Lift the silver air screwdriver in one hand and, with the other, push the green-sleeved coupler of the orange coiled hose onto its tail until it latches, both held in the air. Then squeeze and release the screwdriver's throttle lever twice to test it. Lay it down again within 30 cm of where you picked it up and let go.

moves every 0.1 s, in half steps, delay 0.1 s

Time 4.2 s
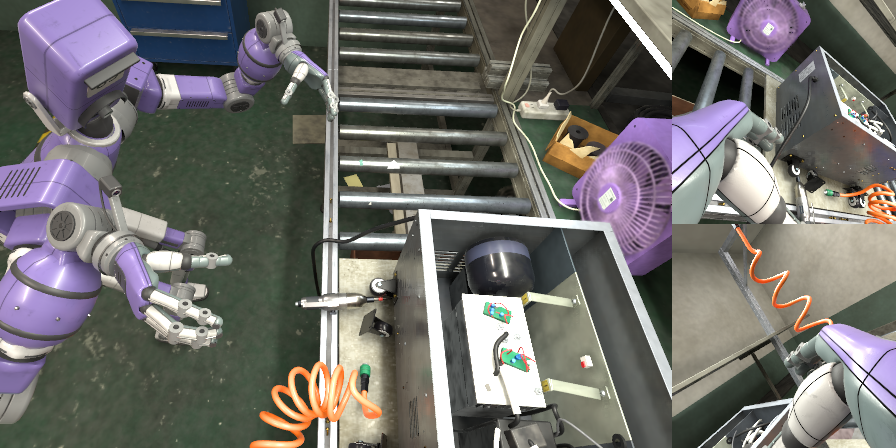C557 R468619296597524500509465407096t515488623i521606624m504606625r487607622e379661274 L494648425493533406404471497096t515512623i521394624m504394625r487393622e436689487

hold
R500504500 L500506500
R502516499e506520499 L502518499e500514504
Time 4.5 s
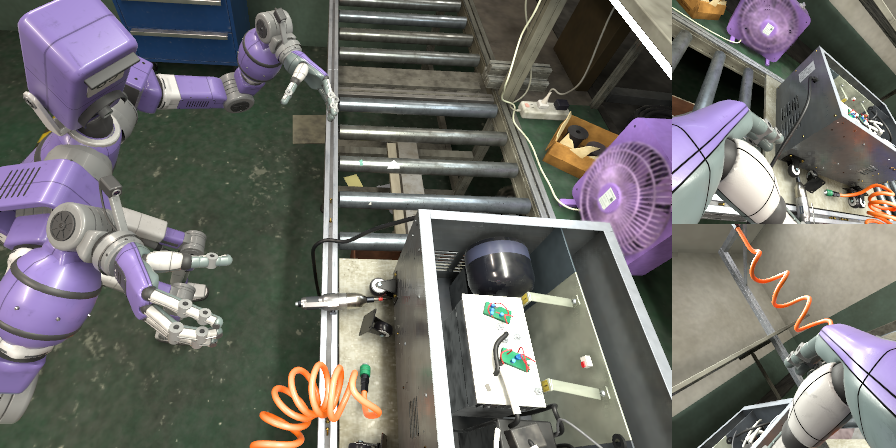C557 R468619296597524500509465407096t515488623i521606624m504606625r487607622e379661274 L494648425493533406404471497096t515512623i521394624m504394625r487393622e436689487

R503534501e512540501 L503534501e502530508
R504548500e516558501 L502546499e502542510
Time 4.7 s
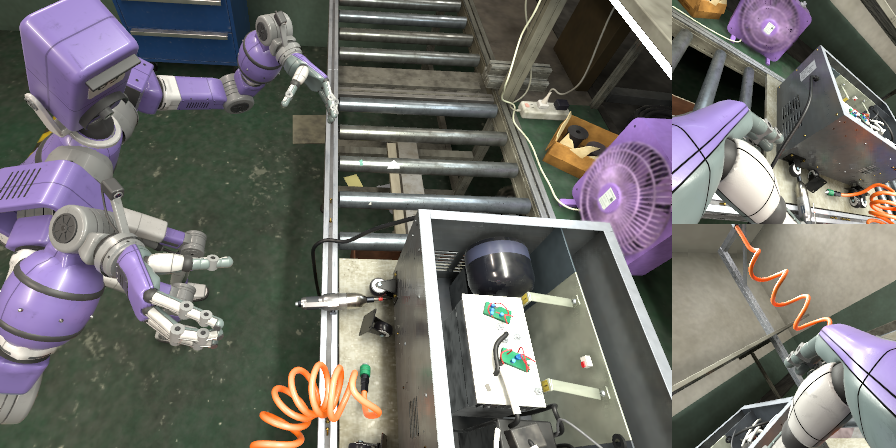C557 R468621296597524500509465407096t515488623i521606624m504606625r487607622e380662274 L494651425493533406404471497096t515512623i521394624m504394625r487393622e436690487

R503556501e521572503 L502556499e499550512
R502558499501500502500e524578504 L500560500e498554510
